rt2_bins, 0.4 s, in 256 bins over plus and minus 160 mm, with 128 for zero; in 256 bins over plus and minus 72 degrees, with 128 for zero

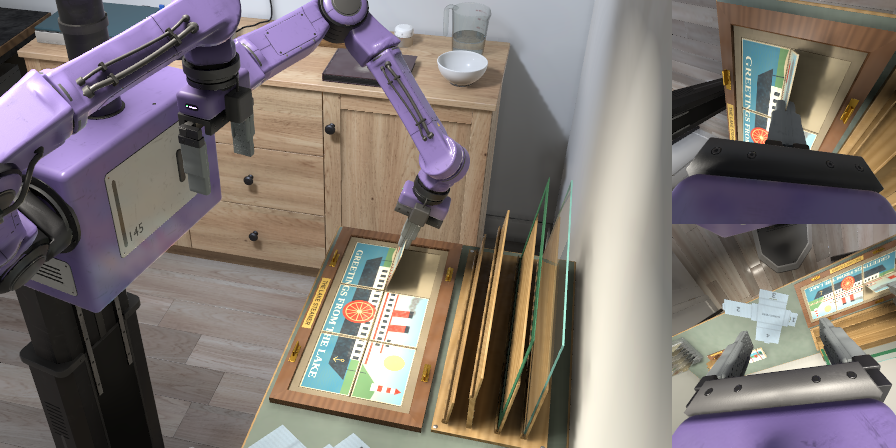R 290 -44 504, 0 0 -100, 0 100 0, 94. L 372 429 80, -30 -7 -95, 93 20 -31, 1. Base. Camera 837 -778 1068, -37 72 -59, 89 45 -1

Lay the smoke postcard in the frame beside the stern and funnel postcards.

0 128 128 128 128 128 128 0 128 128 127 129 129 128 142 128 128 128
